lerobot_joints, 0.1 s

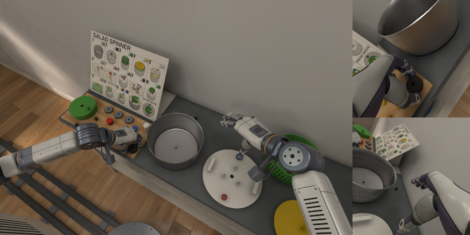R joints 48 57 -54 95 105 -43 -44, 579 -202 198, 17 30 -94, 47 81 34, 96, tips 15 -12 123, 21 106 124, 4 106 125, -13 107 122, -28 104 102. L joints 4 35 -33 118 20 -63 19, 436 146 23, 0 0 -100, -91 42 0, 37, tips 15 -18 124, 24 -71 125, 6 -70 125, -10 -40 66, -21 -39 60. Torso joints 811. Base. Camera 241 -194 753, 47 29 -83, 49 -87 -2
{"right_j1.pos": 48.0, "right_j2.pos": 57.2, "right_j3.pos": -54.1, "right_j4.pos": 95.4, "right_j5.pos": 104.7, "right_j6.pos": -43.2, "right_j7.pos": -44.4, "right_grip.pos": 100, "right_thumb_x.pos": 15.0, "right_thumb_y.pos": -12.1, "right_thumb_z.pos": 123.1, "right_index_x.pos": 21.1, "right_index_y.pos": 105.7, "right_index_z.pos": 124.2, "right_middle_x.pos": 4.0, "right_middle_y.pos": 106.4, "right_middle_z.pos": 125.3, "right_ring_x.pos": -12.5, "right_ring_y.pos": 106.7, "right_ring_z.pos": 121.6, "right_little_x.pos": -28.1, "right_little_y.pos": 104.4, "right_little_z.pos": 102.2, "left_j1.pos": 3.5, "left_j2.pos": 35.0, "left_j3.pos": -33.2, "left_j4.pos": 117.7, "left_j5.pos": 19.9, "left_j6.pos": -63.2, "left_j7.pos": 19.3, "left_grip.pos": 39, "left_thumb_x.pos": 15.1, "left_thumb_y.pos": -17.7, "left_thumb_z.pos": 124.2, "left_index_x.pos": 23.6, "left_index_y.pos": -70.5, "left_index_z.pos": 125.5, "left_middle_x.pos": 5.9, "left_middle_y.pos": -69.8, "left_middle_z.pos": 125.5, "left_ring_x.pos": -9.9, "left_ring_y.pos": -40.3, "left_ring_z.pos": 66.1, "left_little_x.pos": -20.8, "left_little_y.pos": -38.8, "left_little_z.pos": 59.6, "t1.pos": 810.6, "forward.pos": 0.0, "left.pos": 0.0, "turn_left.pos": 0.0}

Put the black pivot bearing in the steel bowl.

{"right_j1.pos": 48.0, "right_j2.pos": 57.2, "right_j3.pos": -54.1, "right_j4.pos": 95.4, "right_j5.pos": 104.7, "right_j6.pos": -43.2, "right_j7.pos": -44.3, "right_grip.pos": 100, "right_thumb_x.pos": 14.9, "right_thumb_y.pos": -12.0, "right_thumb_z.pos": 123.1, "right_index_x.pos": 21.1, "right_index_y.pos": 105.6, "right_index_z.pos": 124.3, "right_middle_x.pos": 3.9, "right_middle_y.pos": 106.3, "right_middle_z.pos": 125.3, "right_ring_x.pos": -12.6, "right_ring_y.pos": 106.7, "right_ring_z.pos": 121.6, "right_little_x.pos": -28.2, "right_little_y.pos": 104.3, "right_little_z.pos": 102.2, "left_j1.pos": 3.5, "left_j2.pos": 35.0, "left_j3.pos": -33.3, "left_j4.pos": 117.6, "left_j5.pos": 19.9, "left_j6.pos": -63.2, "left_j7.pos": 19.3, "left_grip.pos": 21, "left_thumb_x.pos": 16.1, "left_thumb_y.pos": -36.7, "left_thumb_z.pos": 120.2, "left_index_x.pos": 22.6, "left_index_y.pos": -62.5, "left_index_z.pos": 123.5, "left_middle_x.pos": 5.9, "left_middle_y.pos": -63.8, "left_middle_z.pos": 122.5, "left_ring_x.pos": -9.9, "left_ring_y.pos": -40.4, "left_ring_z.pos": 63.1, "left_little_x.pos": -20.8, "left_little_y.pos": -38.8, "left_little_z.pos": 56.6, "t1.pos": 810.5, "forward.pos": 0.0, "left.pos": -0.1, "turn_left.pos": 0.0}
